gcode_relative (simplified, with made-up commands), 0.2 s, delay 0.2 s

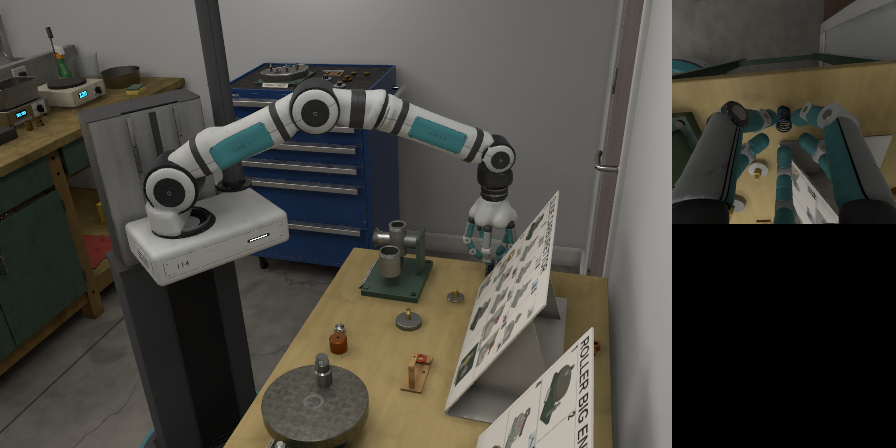R 445 596 63, 0 0 -100, 92 -39 0, 36, tips 0 -26 146, 25 -8 146, 15 21 147, -15 21 147, -25 -8 146. Base. Camera 1330 -375 831, -75 47 -46, 56 83 -7

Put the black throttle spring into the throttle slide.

G91 G1 X0.1 Y0.3 Z-1.4 A0.0 B0.0 C0.0 S35.9
